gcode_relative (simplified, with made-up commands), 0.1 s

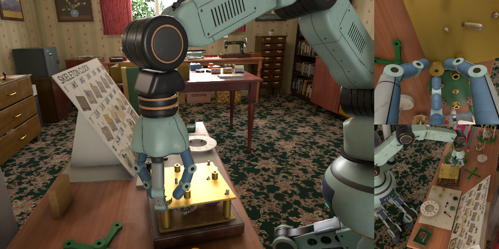R 371 462 94, -1 0 -100, -97 24 1, 30, tips 0 -23 147, 20 12 147, -20 11 147. Base. Camera 200 816 360, 32 -89 -33, -94 -33 -2

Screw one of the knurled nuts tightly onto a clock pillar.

G91 G1 X0.0 Y0.0 Z0.0 A0.2 B0.0 C11.9 S30.2
